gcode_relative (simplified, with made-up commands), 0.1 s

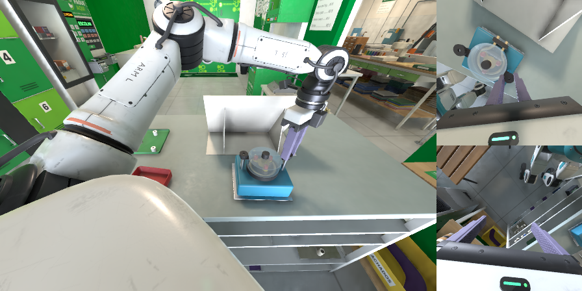R 397 -333 1138, 0 0 -100, 0 100 0, 128. L 533 172 1006, 0 0 -100, 100 -7 0, 27. Base. Head 48 39. Camera 128 64 1323, 52 58 -63, 74 -67 0

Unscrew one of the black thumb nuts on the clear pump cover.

T2 G91 G1 X0.0 Y0.0 Z0.0 A0.0 B0.0 C10.9 S17.6
